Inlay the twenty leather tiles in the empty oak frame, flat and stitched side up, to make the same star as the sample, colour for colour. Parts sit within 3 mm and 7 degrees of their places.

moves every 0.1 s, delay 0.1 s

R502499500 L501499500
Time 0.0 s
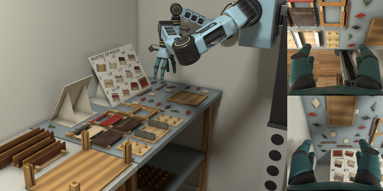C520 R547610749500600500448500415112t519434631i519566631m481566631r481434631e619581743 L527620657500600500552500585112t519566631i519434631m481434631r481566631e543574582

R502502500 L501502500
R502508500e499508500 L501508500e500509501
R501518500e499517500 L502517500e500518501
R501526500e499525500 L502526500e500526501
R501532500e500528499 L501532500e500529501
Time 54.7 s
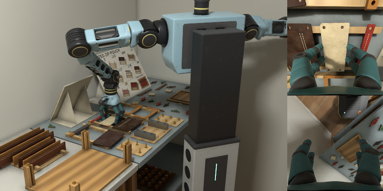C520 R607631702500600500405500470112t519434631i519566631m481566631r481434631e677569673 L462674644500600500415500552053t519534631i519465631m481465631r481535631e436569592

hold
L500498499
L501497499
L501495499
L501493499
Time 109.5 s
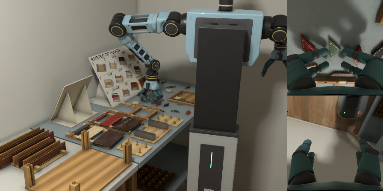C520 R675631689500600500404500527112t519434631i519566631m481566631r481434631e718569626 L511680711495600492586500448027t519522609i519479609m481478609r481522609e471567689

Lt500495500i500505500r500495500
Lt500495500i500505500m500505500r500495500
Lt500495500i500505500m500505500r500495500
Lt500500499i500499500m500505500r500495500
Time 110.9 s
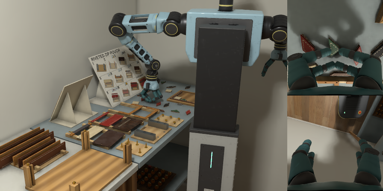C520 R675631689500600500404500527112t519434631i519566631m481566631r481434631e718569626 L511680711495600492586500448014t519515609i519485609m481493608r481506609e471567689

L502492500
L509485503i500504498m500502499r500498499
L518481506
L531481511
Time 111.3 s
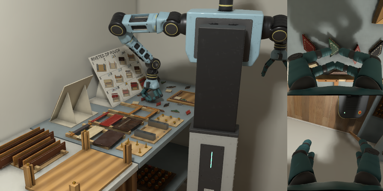C520 R675631689500600500404500527112t519434631i519566631m481566631r481434631e718569626 L511678711495600492586500448013t519515609i519485610m481493608r481506608e471566689

L543483516
L553489520
L558494523
L561498523e525549528
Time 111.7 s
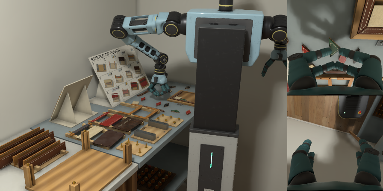C520 R675631689500600500404500527112t519434631i519566631m481566631r481434631e718569626 L524672716495600492586500448013t519515609i519485609m481493608r481506608e473572692

L560500522e530546530
L553505520
L543510516
L530511510i500504497
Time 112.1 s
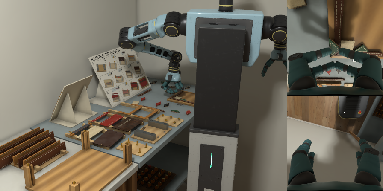C520 R675631689500600500404500527112t519434631i519566631m481566631r481434631e718569626 L544672724495600492586500448013t519515609i519485609m481493608r481506608e482587701

L519508506t500497498m500503498r500497498
Li500505496
Lt500498499i500504498m500502499r500498499
hold
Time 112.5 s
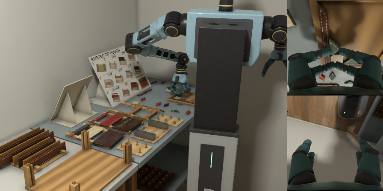C520 R675631689500600500404500527112t519434631i519566631m481566631r481434631e718569626 L552675727495600492586500448013t519515609i519485609m481494608r481506608e488594705

hold
hold
L500500499
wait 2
L499500500500501500500
L499501500500502500500
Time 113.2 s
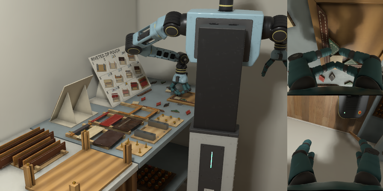C520 R675631689500600500404500527112t519434631i519566631m481566631r481434631e718569626 L553675727495600492586500448013t519515609i519485609m481493608r481506608e488594705

L499503500
L499505499
L498505499
L498505500
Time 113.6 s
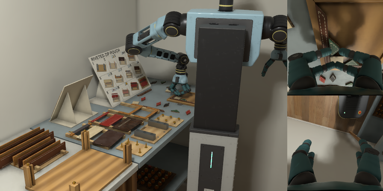C520 R675631689500600500404500527112t519434631i519566631m481566631r481434631e718569626 L552677727495600492585500447013t519515609i519485609m481493608r481506608e489595705

hold
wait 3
Lt500499499i500502498m500501499r500499499
L499499499t500500499i500499500m500499500r500499500
L499498499t500502500i500498500m500498500r500502500
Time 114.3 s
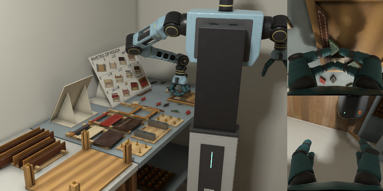C520 R675631689500600500404500527112t519434631i519566631m481566631r481434631e718569626 L552678727495600492585500447013t519515609i519485609m481493608r481506608e489595705

L500497499t500505500i500495500m500496500r500505500
L500494499t500510501i500490500m500485500r500516500
L498491499i500492500m500484500r500516500
L491488498500501500500t500505500
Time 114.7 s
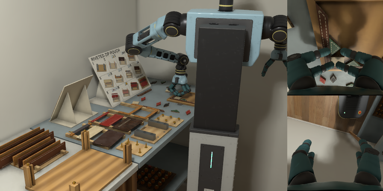C520 R675631689500600500404500527112t519434631i519566631m481566631r481434631e718569626 L552677727495600492585500447026t519522609i519479609m481486609r481514609e488594705

L481488496500502500500m500493500r500507500
L467491494500503500500
L454495492500504500500
L444498491500505500500
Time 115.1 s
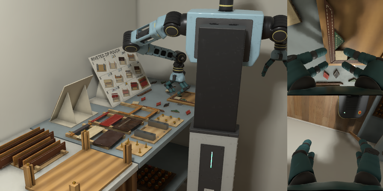C520 R675631689500600500404500527112t519434631i519566631m481566631r481434631e718569626 L545673726495600493583500445033t519525609i519476609m481476609r481524609e482587701

L438499490500506500500
L436500490500506500500
L435500489500506500500
L435500489500506500500
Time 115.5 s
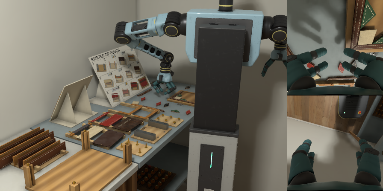C520 R675631689500600500404500527112t519434631i519566631m481566631r481434631e718569626 L524673723495600493580500439033t519525609i519475609m481476609r481524609e473573693

L436499490500506500500
L444500491500505500500
L454501492500504501500
L469503495
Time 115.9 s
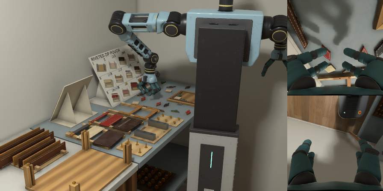C520 R675631689500600500404500527112t519434631i519566631m481566631r481434631e718569626 L504673720495600494575500434033t519525609i519475609m481476609r481524609e470561687

L480504497500502501500
L490503498500501500500
hold
hold
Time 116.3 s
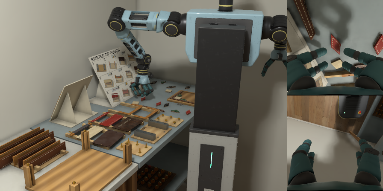C520 R675631689500600500404500527112t519434631i519566631m481566631r481434631e718569626 L497674720494600494574500433033t519525609i519475609m481476609r481524609e470559687

hold
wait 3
L501503498500501500500t500499499i500502499m500502499r500498499
L501507496500503500500t500497499i500505498m500505498r500495498
L500510496t500499500i500501500m500502500r500498500
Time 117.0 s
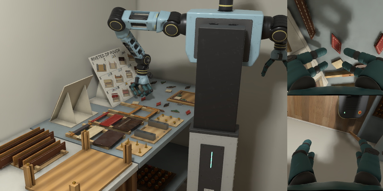C520 R675631689500600500404500527112t519434631i519566631m481566631r481434631e718569626 L497675719494600494574500433032t519524609i519476609m481476609r481524609e470560687

L500511497500502500500t500498499i500503498m500504499r500496499
L500511498t500499500i500501500m500500501r500500501
L500509499500501500500t500497499i500504499m500503499r500497499
L501506499t500499501i500500501m500499501r500501501
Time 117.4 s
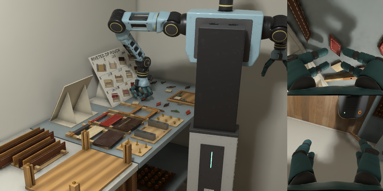C520 R675631689500600500404500527112t519434631i519566631m481566631r481434631e718569626 L497679719494600493572500431027t519522608i519479608m481479608r481521608e471563688

L500504499t500500501i500499501
hold
hold
hold
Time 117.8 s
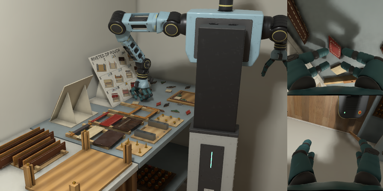C520 R675631689500600500404500527112t519434631i519566631m481566631r481434631e718569626 L497680719494600493572500430026t519521609i519479609m481479609r481521609e471564688

Lt500495500i500505500m500505500r500495500
hold
Lt500495500
Lt500495500i500505500m500505500r500495500
Lt500500499i500499500m500505500r500495500
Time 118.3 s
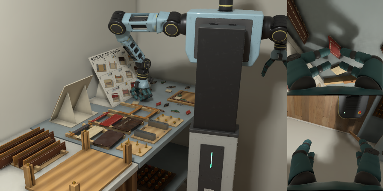C520 R675631689500600500404500527112t519434631i519566631m481566631r481434631e718569626 L497680719494600493572500430018t519517609i519483609m481483609r481517609e471564688

Lt500501500i500499500r500495500
Lm500505500r500495500
Lm500505500r500495500
Lm500505500r500495500
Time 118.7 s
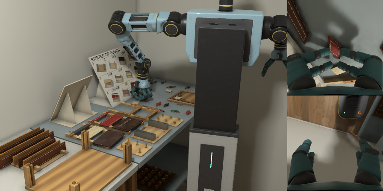C520 R675631689500600500404500527112t519434631i519566631m481566631r481434631e718569626 L497680719494600493572500430018t519517609i519483609m481488609r481512609e471564688

Lm500505500r500495500
Lm500505500r500495500
Lt500499500i500501500m500500499r500500499
Lt500497499i500504499m500502498r500498498
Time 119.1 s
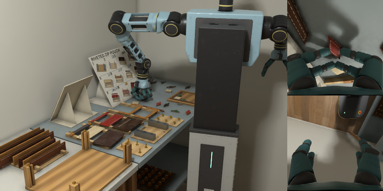C520 R675631689500600500404500527112t519434631i519566631m481566631r481434631e718569626 L497680719494600493572500430018t519517609i519482609m481493609r481507609e471564688

Lt500497498i500504498m500502497r500498497
L500499499i500504498m500503498r500497498
L500496499t500498499i500504498m500503498r500497498
L501491499500501500500t500498499i500504498m500504498r500496498
L509485501500506500500t500497499i500505498
L519481503500513500500t500496498m500505497r500495497
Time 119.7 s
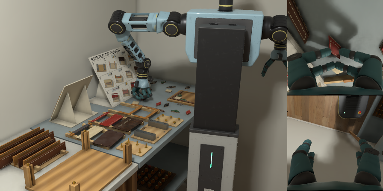C520 R675631689500600500404500527112t519434631i519566631m481566631r481434631e718569626 L497679719494600493571500430014t519515608i519485608m481494608r481506608e471563688

L534480505500523500500i500506497
L546482507500532500500
L557488509500539500500m500505497r500495497
L562494511500543500500
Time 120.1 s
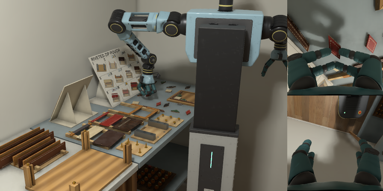C520 R675631689500600500404500527112t519434631i519566631m481566631r481434631e718569626 L507673720492600495554500416014t519515608i519485609m481494608r481506608e471563688

L565498512500545500500
L566499512500545500500
L566499511501545500500e525546527
L564500511501544500500
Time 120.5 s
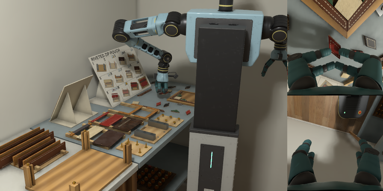C520 R675631689500600500404500527112t519434631i519566631m481566631r481434631e718569626 L528672724491600499505499400014t519515608i519485609m481494608r481506608e475577695

L557505509501539499500
L546511507500532499500
L532511505500522499500
L520508503500514500500
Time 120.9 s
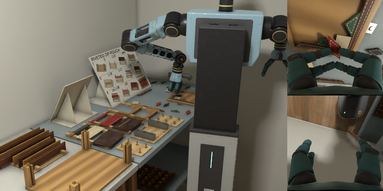C520 R675631689500600500404500527112t519434631i519566631m481566631r481434631e718569626 L548673728492600503460500409014t519515608i519485609m481494608r481506608e485591703

L510504501501507500500
hold
hold
L499500499
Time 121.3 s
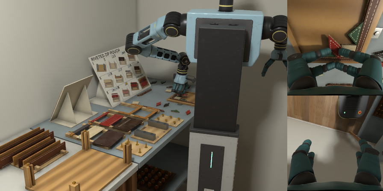C520 R675631689500600500404500527112t519434631i519566631m481566631r481434631e718569626 L553675729492600505448500414014t519515608i519485609m481494608r481506608e489594706

hold
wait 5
L499500499500501500500
L498501499
hold
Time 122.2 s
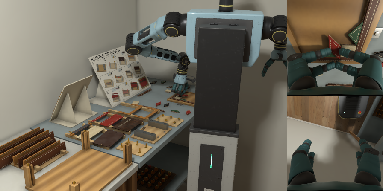C520 R675631689500600500404500527112t519434631i519566631m481566631r481434631e718569626 L553676729492600505448500414014t519515608i519485609m481494608r481506608e489594705

L499502499
L500503499
L500504499
L499504499
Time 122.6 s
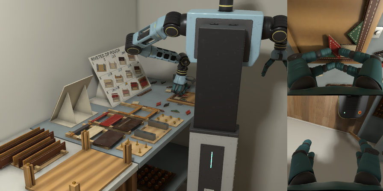C520 R675631689500600500404500527112t519434631i519566631m481566631r481434631e718569626 L553676729492600505448500415014t519515608i519485609m481494608r481506608e489594705

L498504500
hold
hold
hold
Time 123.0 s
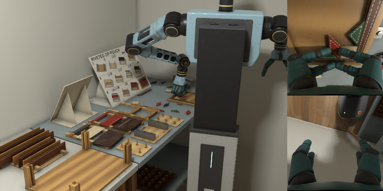C520 R675631689500600500404500527112t519434631i519566631m481566631r481434631e718569626 L552678729492600505448500415014t519515608i519485609m481494608r481506608e489595705

L500500499
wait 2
L499499499t500498499i500504498m500503498r500497498
Lt500499500i500499500m500499500r500499500
L499498499t500502500i500498500m500498500r500502500
L500497499t500505500i500495500m500496500r500505500
L500494500t500508500i500493500m500488500r500513500
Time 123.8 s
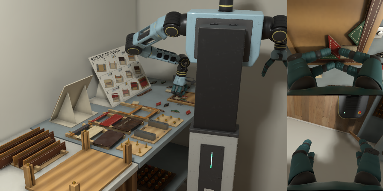C520 R675631689500600500404500527112t519434631i519566631m481566631r481434631e718569626 L552678729492600505448500415015t519515608i519484609m481492609r481507609e489595705

L498490500t500504500i500497500m500488500r500513500
L490484504501501502500
L479479508502501504500m500495500r500505500
L463477514504501507500t500500501
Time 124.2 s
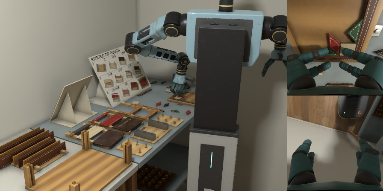C520 R675631689500600500404500527112t519434631i519566631m481566631r481434631e718569626 L551674730491599506447500415025t519521608i519479609m481481609r481519609e486592705

L450479520505501509500
L439486525507501511500
L433493528508501512500
L430498529508502513500
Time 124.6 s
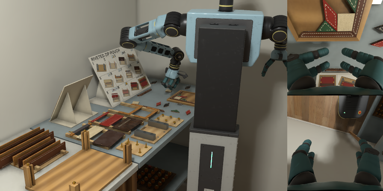C520 R675631689500600500404500527112t519434631i519566631m481566631r481434631e718569626 L537668736483598511446500416025t519521609i519480609m481480609r481520609e481584702

L430500528508502513500
L438501525507501512500
L449503520506501510500
L465504513505501507500
